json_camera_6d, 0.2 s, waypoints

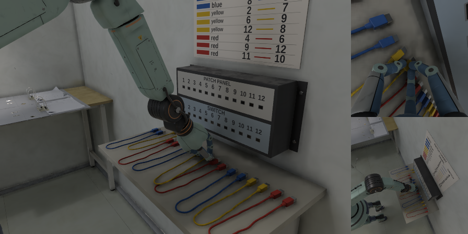R 104 118 830, 51 57 64, 84 -19 -51, 8, tips 0 -16 147, 6 4 147, -8 9 145. Base. Camera 414, -3 -94 -34
{"arm": {"position": [0.104, 0.118, 0.830], "rotation": [0.168, -0.796, 0.582, 0.841, -0.192, -0.506], "gripper": 0.008, "thumb": [0.000, -0.016, 0.147], "index": [0.006, 0.004, 0.147], "middle": [-0.008, 0.009, 0.145]}, "base": [0.000, 0.000, 0.000]}

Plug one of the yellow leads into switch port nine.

{"arm": {"position": [0.102, 0.120, 0.831], "rotation": [0.170, -0.796, 0.581, 0.844, -0.187, -0.503], "gripper": 0.000, "thumb": [0.000, -0.011, 0.144], "index": [0.000, 0.001, 0.142], "middle": [-0.007, 0.004, 0.143]}, "base": [0.000, 0.000, 0.000]}
